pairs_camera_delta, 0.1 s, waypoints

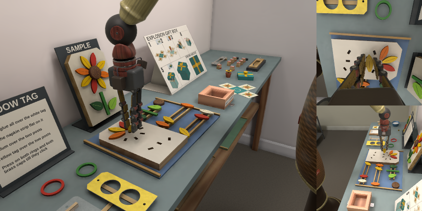R -83 54 758, 5 90 44, -88 -17 45, 23. Camera 465, -3 -90 -43

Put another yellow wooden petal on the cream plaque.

position x=-22 y=+20 z=-4 rotation rx=-0.5 ry=-13.4 rz=-5.5 grip=-8
